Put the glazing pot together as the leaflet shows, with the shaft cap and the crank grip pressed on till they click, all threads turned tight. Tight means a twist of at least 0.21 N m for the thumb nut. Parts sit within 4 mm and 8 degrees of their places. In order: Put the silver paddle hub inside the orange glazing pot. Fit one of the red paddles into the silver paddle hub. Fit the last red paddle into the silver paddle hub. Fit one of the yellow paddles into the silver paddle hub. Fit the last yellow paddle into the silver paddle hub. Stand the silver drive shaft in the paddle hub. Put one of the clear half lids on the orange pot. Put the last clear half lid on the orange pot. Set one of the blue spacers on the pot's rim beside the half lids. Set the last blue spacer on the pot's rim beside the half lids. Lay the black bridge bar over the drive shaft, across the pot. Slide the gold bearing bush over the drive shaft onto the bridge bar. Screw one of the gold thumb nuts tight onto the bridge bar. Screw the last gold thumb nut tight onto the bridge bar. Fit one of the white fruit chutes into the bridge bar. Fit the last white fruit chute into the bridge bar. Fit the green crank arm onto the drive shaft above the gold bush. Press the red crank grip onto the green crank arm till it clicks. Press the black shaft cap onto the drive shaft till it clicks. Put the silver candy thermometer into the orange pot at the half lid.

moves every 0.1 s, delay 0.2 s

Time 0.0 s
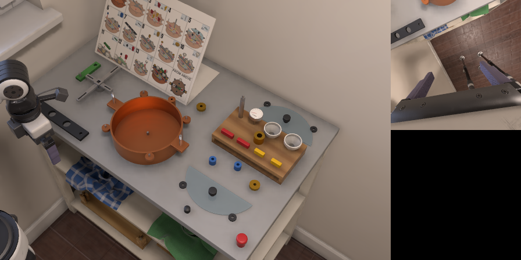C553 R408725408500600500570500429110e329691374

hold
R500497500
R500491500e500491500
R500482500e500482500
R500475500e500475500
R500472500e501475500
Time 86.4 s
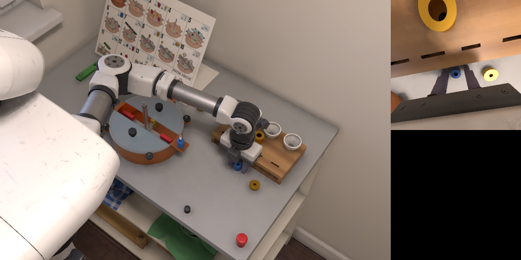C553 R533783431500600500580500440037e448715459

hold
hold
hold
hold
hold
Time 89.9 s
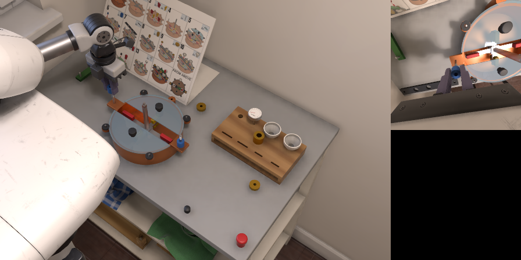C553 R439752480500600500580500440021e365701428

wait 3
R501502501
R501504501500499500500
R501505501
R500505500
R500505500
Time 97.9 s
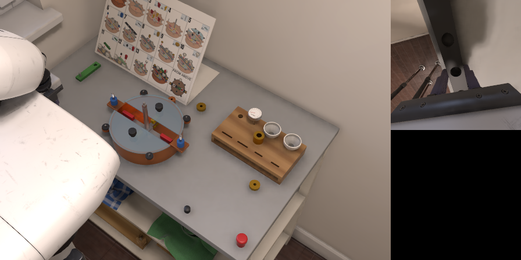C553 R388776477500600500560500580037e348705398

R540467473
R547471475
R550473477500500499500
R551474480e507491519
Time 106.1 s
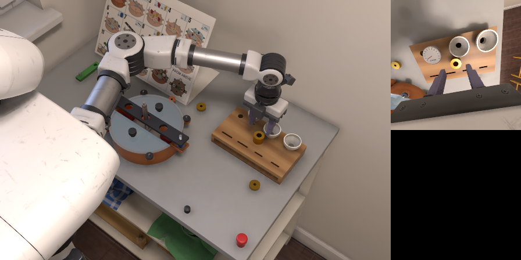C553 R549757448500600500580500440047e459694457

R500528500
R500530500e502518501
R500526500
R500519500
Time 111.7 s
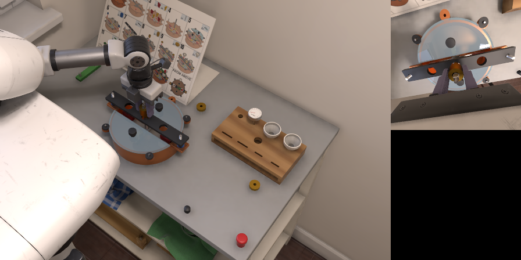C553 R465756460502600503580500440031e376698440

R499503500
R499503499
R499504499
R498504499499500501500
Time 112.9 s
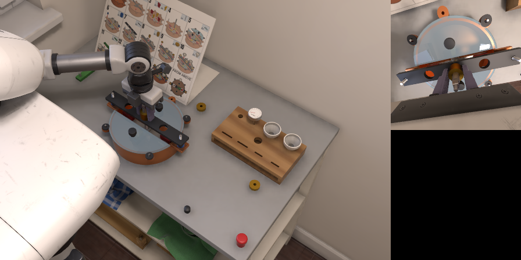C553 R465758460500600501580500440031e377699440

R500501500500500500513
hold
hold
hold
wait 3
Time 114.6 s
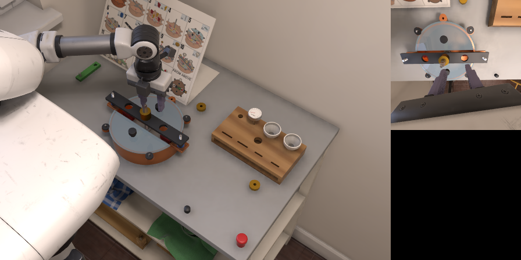C553 R476739450500600500595500469044e386686445

R541519465500465500500
R542520467500465500500
R544521469500465499500
R545521472500465499500
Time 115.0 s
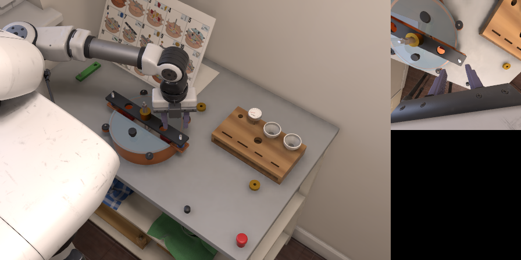C553 R495747435499600500597501523044e405682454

R546521474500465499500
R547520476499465500500
R549520479499465499500
R550520481500465499500e559512501
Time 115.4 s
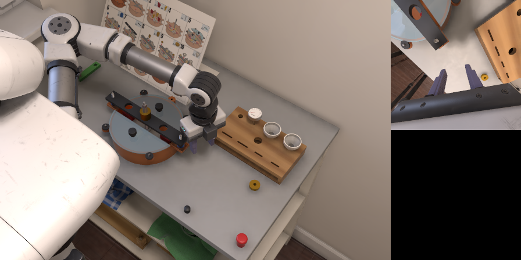C553 R513756425499600500576501565044e429682459

R550521483500465499500
R548522484500466500500
R546523485500468500500
R539525487500474500500
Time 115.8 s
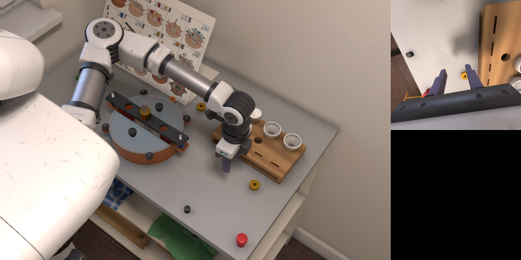C553 R533764418499600500537500593044e453687458

R530525490500480499500
R518521495500487499500
R508516498
R503509500500498499500
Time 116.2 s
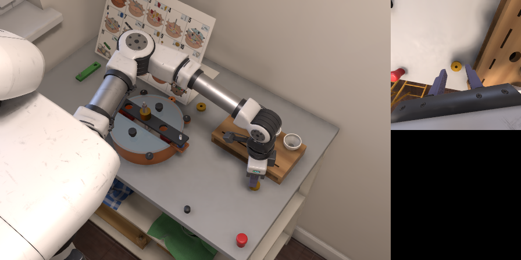C553 R544773414499600500514500599044e467693455

hold
hold
hold
hold
R499508500
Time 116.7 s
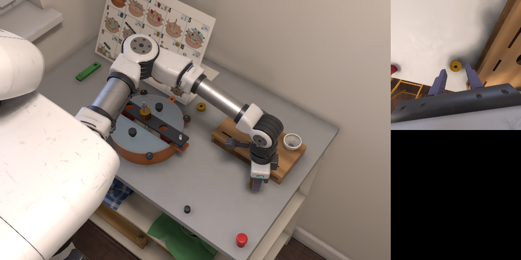C553 R545775414500600500512500599044e467694455

R499516500
R499519499
R500515500
R499509500
R500504500
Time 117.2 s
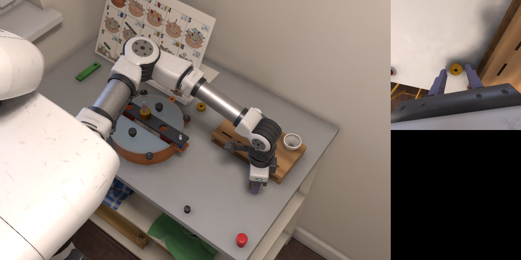C553 R544781414500600500512500599044e468697455

hold
R500500500500500500460
R500500500500500500460
R500500500500500500460
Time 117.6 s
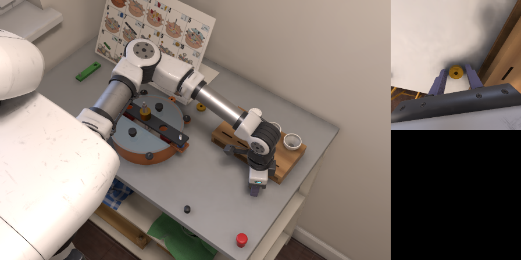C553 R544783414500600500512500599044e468698455

hold
hold
R500500500500500500469
hold
hold
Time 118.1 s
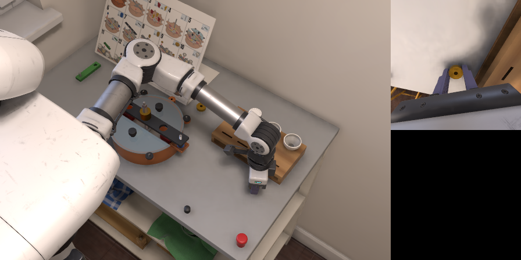C553 R544783414500600500512500599031e468698455

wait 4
R499490501500499500500
R497480503500496500500
R490470513500487500500
R480467525500477501500
R472470536500468501500
R468477540500463500500
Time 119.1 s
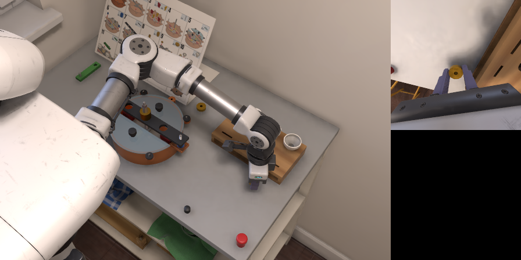C553 R542774417500600500500500600031e461692457

R466483542500460500500
R465487543500459500500
R464489543500458501500
R464489542500458501500
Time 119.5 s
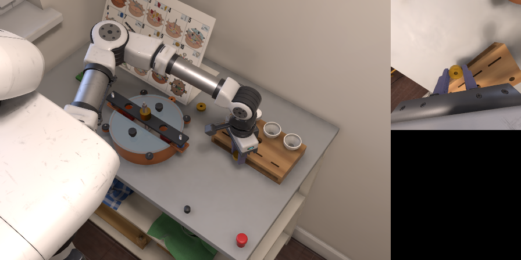C553 R527765436500600500444500583031e442685459

R462489541500458500500e455492497
R460489539501458500500
R457489536500457500500
R456489534500456500500
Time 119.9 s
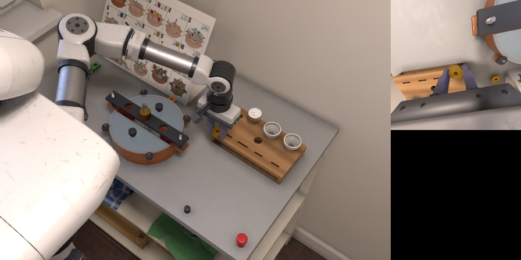C553 R513761450500600500410500544031e424681458

R453489531500456500500
R452489528500457501500
R450489524500457501500
R449489522500457500500
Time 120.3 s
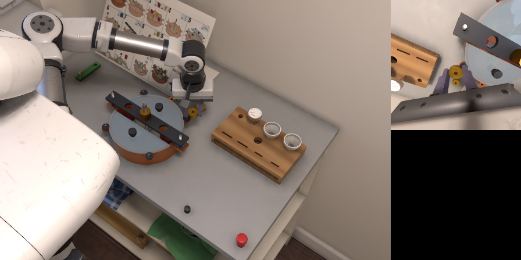C553 R492756465500600500403500477031e406676453

R447489519500457500500e457493476
R446489516500458500500e456504476
R446490514500458500500e458503474
R446490513500459500500
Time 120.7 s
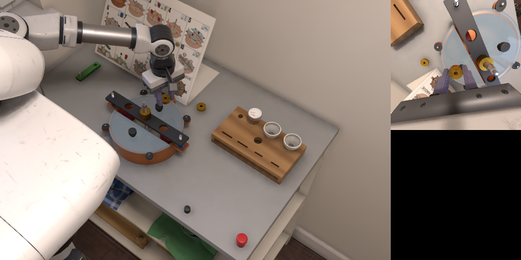C553 R471751472500600500433501426031e388673443

R446492513499459500500
R447494513499460500500
R453501512500464501500
R462507509500471501500
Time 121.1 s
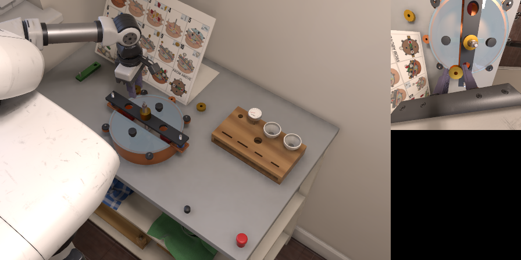C553 R450748477501600500484500401031e375670431

R477512505500483501500
R490512503500492500500
R497509501
hold
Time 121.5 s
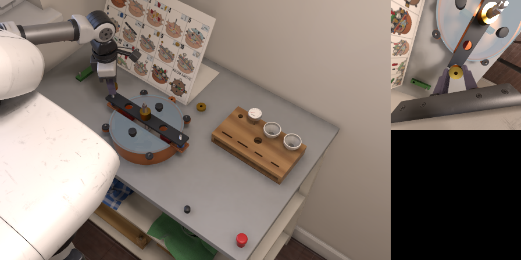C553 R439752480500600500512500401031e370670427

hold
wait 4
R501501500
R501503500
R501506500
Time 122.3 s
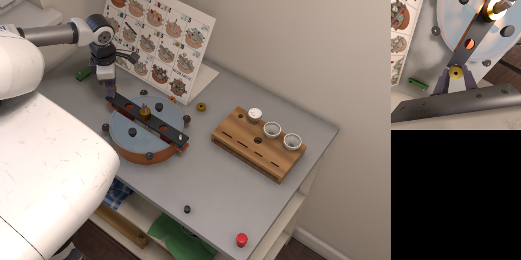C553 R439753480500600500512500401031e370670427

R500509500
R500511500
R500511500
R500507499
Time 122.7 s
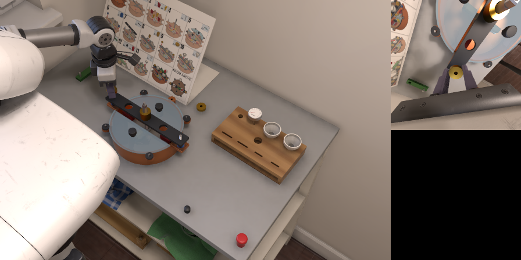C553 R439756480500600500512500401031e371672428

hold
hold
R500501500500523500500
R500501500500547500500
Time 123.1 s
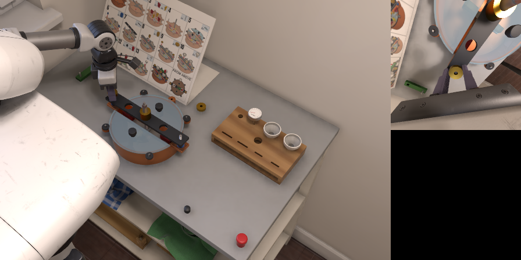C553 R439758480500600500512500401030e370672428

R500501500500561500500e496514501
R500501500500563500500
R500501500500563500500
R500501500500563500500
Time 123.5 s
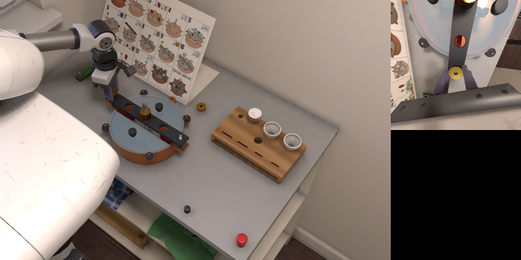C553 R439758480500600500453500412030e369677428

R500501500500563500500
R500501500500563500500
R500501500500563500500e496513500
R500501500500564500500
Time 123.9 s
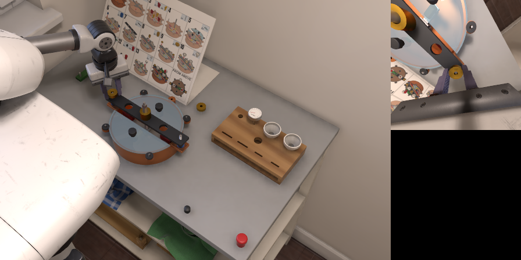C553 R439758480500600500402500479030e368680428

R500501500500564500500
R500501500500563500500
R500501500500563500500
R500501500500563500500
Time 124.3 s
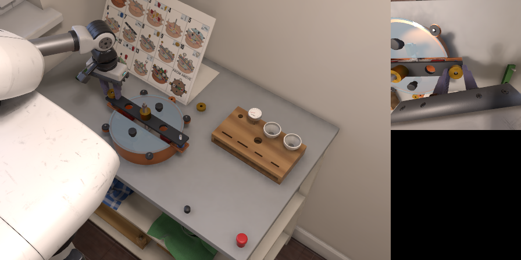C553 R439758480500600500421500561030e367684428

R500501500500563500500
R500501500500563500500
R500501500500563500500
R500501500500563500500
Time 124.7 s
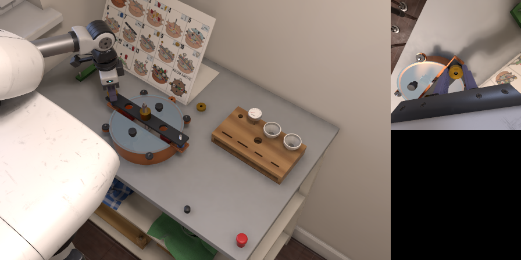C553 R439758480500600500495500600030e366687428

R500501500500563500500
R500501500500563500500e500509501
R500501500500563500500
R500501500500563500500
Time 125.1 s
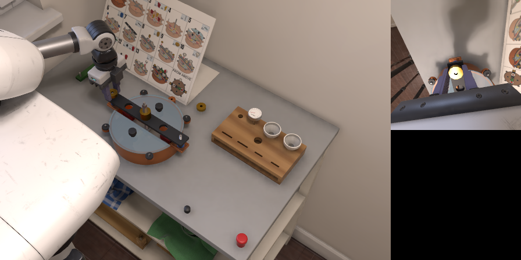C553 R439758480500600500573500569030e366689428

R500501500500563500500
R500501500500563500500
R500501500500563500500
R500501500500560500510
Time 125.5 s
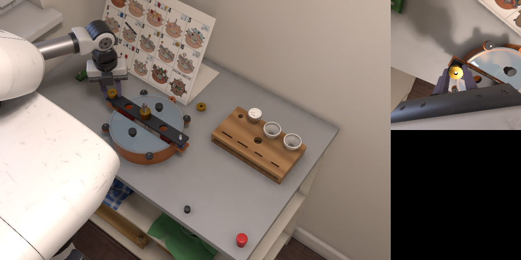C553 R439758480500600500598500478030e366691428

R500501500500539500508
R500501500500517500500
hold
hold
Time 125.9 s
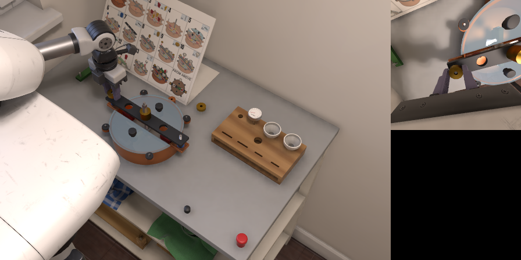C553 R439758480500600500571500430037e366692428

hold
R500500500500496500500
R500499500500476500500
R500499500500454500500
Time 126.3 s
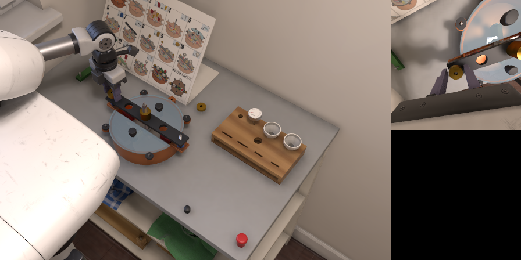C553 R439758480500600500571500429038e366692428

R500499500500441500500e500498500
R500500500500439500500
R500500500500438500500
R500500500500438500500
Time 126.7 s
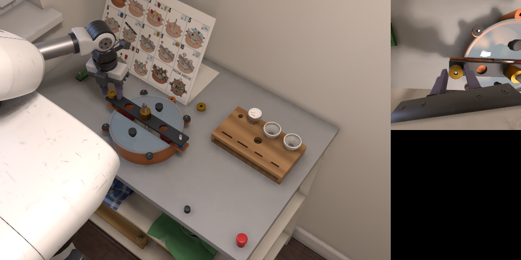C553 R439758480500600500600500495038e366691428

R500499500500438500500
R500500500500439500500
R500500500500439500500
R500500500500438500500
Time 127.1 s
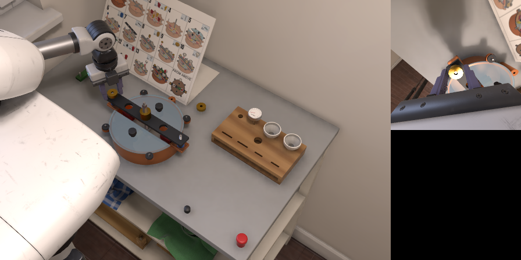C553 R439758480500600500577500564038e366689428

R500500500500438500500e501496500
R500500500500438500500
R500500500500438500500
R500500500500438500500
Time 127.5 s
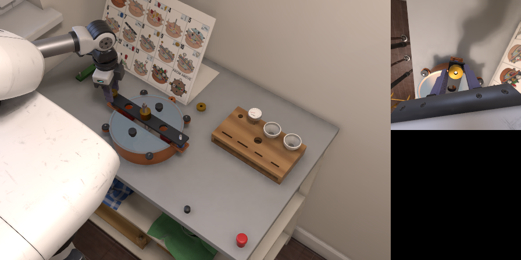C553 R439758480499600500502500600038e367687428

R500500500501439500500
R500500500501439500500e500496499
R500500500500438500500
R500500500500438500500
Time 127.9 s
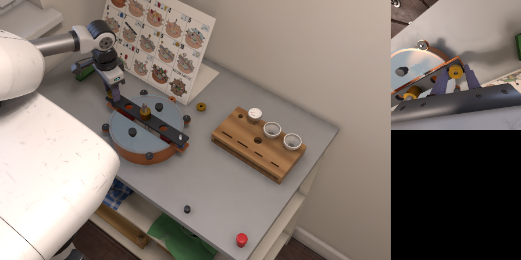C553 R439758480500600500426500567038e367684428

R500500500500438500500
R500500500500439500500
R500500500500438500500
R500500500500442500462
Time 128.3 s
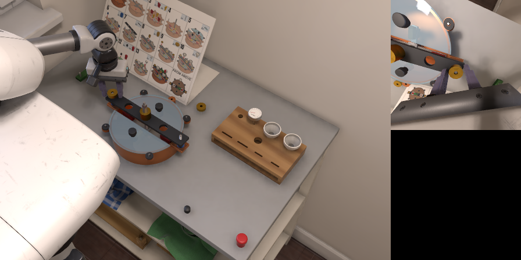C553 R439758480500600500401500487038e368681428

R500500500500462500500
R500500500500484500500
hold
hold
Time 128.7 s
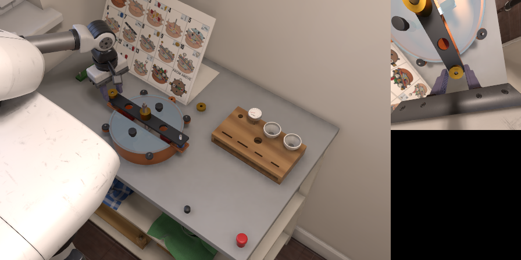C553 R439758480500600500429499429031e369678428

hold
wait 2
R500500500500524500500
R500500500500548500500
R500500500500561500500
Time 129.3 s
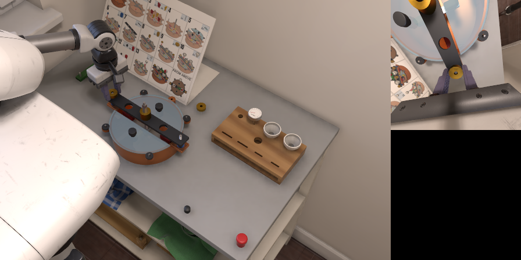C553 R439758480500600500423499436031e369678428

R500500500500561500500e496513500
R500500500500561500500
R500500500500562500500
R500500500500562500500
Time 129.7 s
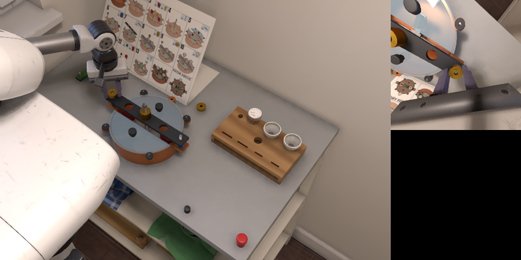C553 R439758480499600500401500516031e367683428

R500500500500562500500
R500500500500562500500
R500500500500562500500
R500500500500562500500
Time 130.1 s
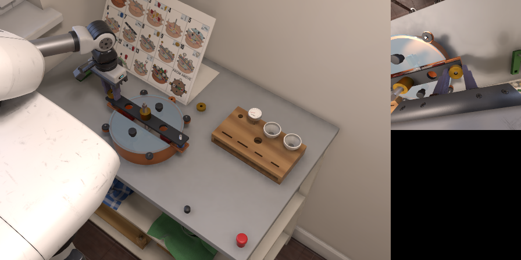C553 R439758480500600500439500579031e367685428

R500500500500562500500
R500500500500562500500
R500500500500561500500
R500500500500561500500
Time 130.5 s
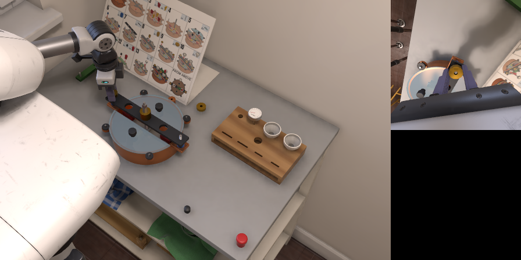C553 R439758480500600500530500595031e366688428

R500500500500562500500
R500500500500562500500e500508501
R500500500500562500500
R500500500500562500500
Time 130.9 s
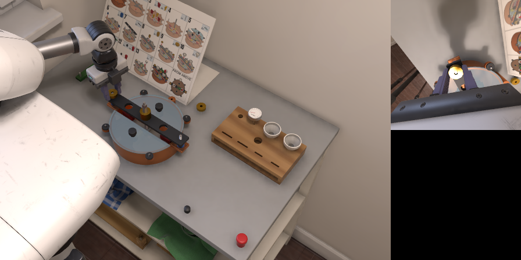C553 R439758480500600500592500540031e366690428

R500500500500562501500
R500500500500562501500
R500500500500558500510
R500500500500538500508
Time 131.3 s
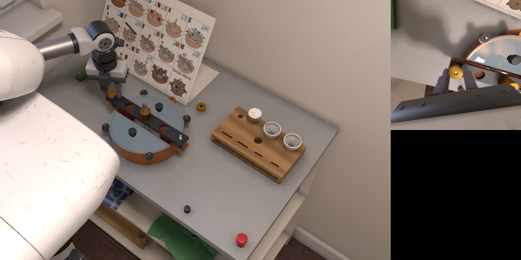C553 R439758480500600500594500467031e366692428

hold
hold
R500500500500496500500
R500500500500477500500
